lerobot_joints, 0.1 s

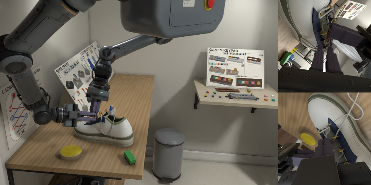R joints 50 14 -88 71 -55 -8 140, 385 46 112, -18 42 -89, -14 -91 -40, 5. L joints 44 32 -100 60 -29 59 -52, 343 78 127, -31 -92 -24, 37 -34 86, 12. Torso joints 645. Base. Camera -542 642 648, 68 -64 -36, -68 -73 3
{"right_j1.pos": 50.0, "right_j2.pos": 14.2, "right_j3.pos": -88.0, "right_j4.pos": 70.7, "right_j5.pos": -55.4, "right_j6.pos": -8.2, "right_j7.pos": 140.4, "right_grip.pos": 5, "left_j1.pos": 44.0, "left_j2.pos": 32.1, "left_j3.pos": -99.6, "left_j4.pos": 60.3, "left_j5.pos": -29.5, "left_j6.pos": 59.3, "left_j7.pos": -51.8, "left_grip.pos": 13, "t1.pos": 645.0, "forward.pos": 0.0, "left.pos": 0.0, "turn_left.pos": 0.0}

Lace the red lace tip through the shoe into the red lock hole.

{"right_j1.pos": 50.6, "right_j2.pos": 13.1, "right_j3.pos": -88.5, "right_j4.pos": 68.7, "right_j5.pos": -57.2, "right_j6.pos": -5.6, "right_j7.pos": 143.8, "right_grip.pos": 3, "left_j1.pos": 43.6, "left_j2.pos": 31.9, "left_j3.pos": -99.3, "left_j4.pos": 60.8, "left_j5.pos": -29.3, "left_j6.pos": 58.5, "left_j7.pos": -51.7, "left_grip.pos": 13, "t1.pos": 645.2, "forward.pos": -0.1, "left.pos": -0.2, "turn_left.pos": 0.0}
